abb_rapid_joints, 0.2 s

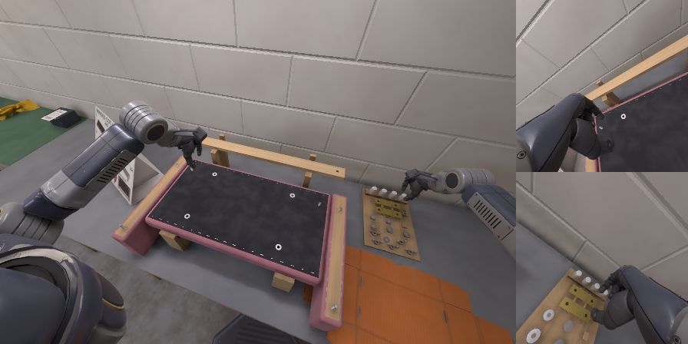R joints 62 73 -92 60 69 -43 11, 609 -462 156, 0 0 -100, 99 -15 0, 19, tips 15 23 125, 16 70 126, 6 43 74, -10 40 66, -22 39 60. L joints 63 72 -72 104 55 -80 33, 524 281 302, 0 0 -100, -100 -1 0, 25, tips 16 -19 124, 15 -74 125, 6 -44 74, -10 -40 66, -21 -39 59. Torso joints 699. Base. Camera 112 12 738, 66 10 -75, 16 -99 0
T_ROB_R: MoveAbsJ [62.5,72.8,-91.7,60.0,69.1,-43.3,11.1], vmax, fine, tool0;
T_ROB_R: g_MoveTo 19.1;
T_ROB_R: Set_thumb [15.1,22.8,124.6];
T_ROB_R: Set_index [15.6,70.5,125.9];
T_ROB_R: Set_middle [6.3,43.4,74.5];
T_ROB_R: Set_ring [-9.8,40.1,66.5];
T_ROB_R: Set_little [-21.6,39.3,60.0];
T_ROB_L: MoveAbsJ [63.3,71.5,-72.1,103.8,54.7,-80.0,33.1], vmax, fine, tool0;
T_ROB_L: g_MoveTo 25.2;
T_ROB_L: Set_thumb [15.7,-18.8,124.5];
T_ROB_L: Set_index [14.9,-74.3,125.5];
T_ROB_L: Set_middle [6.3,-43.6,73.8];
T_ROB_L: Set_ring [-9.7,-39.9,65.9];
T_ROB_L: Set_little [-21.2,-39.4,59.4];
Set_torso [698.8];
Set_base [0.0,0.0,0.0];

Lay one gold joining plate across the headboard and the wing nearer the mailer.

T_ROB_R: MoveAbsJ [60.7,68.3,-93.5,54.7,68.3,-37.9,8.7], vmax, fine, tool0;
T_ROB_R: g_MoveTo 19.2;
T_ROB_R: Set_thumb [15.3,22.8,124.6];
T_ROB_R: Set_index [15.5,71.0,126.0];
T_ROB_R: Set_middle [6.2,43.5,74.7];
T_ROB_R: Set_little [-21.4,39.3,60.1];
T_ROB_L: MoveAbsJ [63.3,71.3,-72.3,103.8,54.5,-79.8,33.1], vmax, fine, tool0;
T_ROB_L: g_MoveTo 25.0;
T_ROB_L: Set_thumb [16.1,-18.8,124.5];
T_ROB_L: Set_index [15.4,-74.4,125.2];
T_ROB_L: Set_middle [6.3,-43.6,73.9];
T_ROB_L: Set_ring [-9.7,-40.1,65.6];
T_ROB_L: Set_little [-21.0,-39.4,59.7];
Set_torso [700.2];
Set_base [-0.1,0.1,0.0];
